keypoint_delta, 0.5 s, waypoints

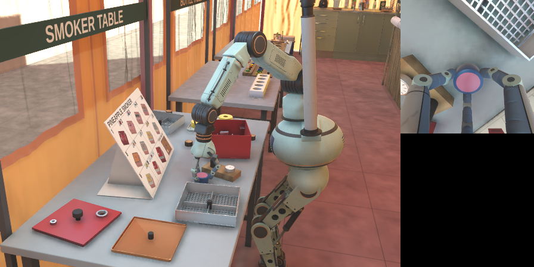R 27 753 1466, 0 100 0, -100 -1 7, 51, tips 0 -31 146, 30 18 146, -30 17 146. Base. Camera 785, 1 37 93, 100 -2 0

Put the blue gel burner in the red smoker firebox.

R505448513484499497514499504t500513495i483490494m517490494 B499500500
